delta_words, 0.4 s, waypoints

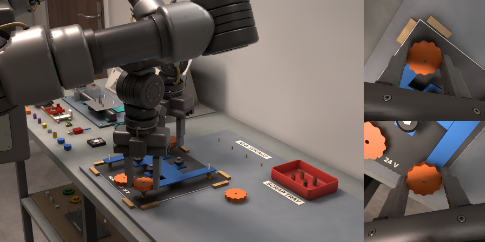R -85 542 1059, 0 100 0, 98 0 -18, 46. L -31 542 1294, 0 100 0, 83 0 -56, 46. Camera 1456, 0 36 93, 100 1 0

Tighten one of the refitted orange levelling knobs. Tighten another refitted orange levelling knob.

R away 1 tipaway 0 open 10 L right 0 open 15
